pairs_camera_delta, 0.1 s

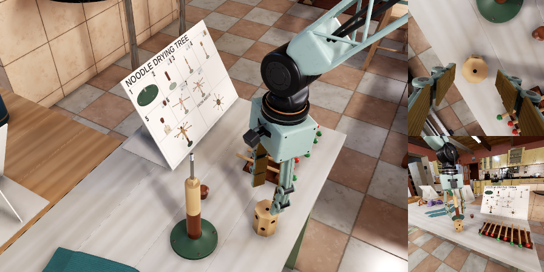R 150 129 916, -2 74 67, -39 -62 68, 78. Camera 856, 0 -74 -67

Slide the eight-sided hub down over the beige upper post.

position x=+6 y=+5 z=+7 rotation rx=+0.2 ry=-0.6 rz=-1.9
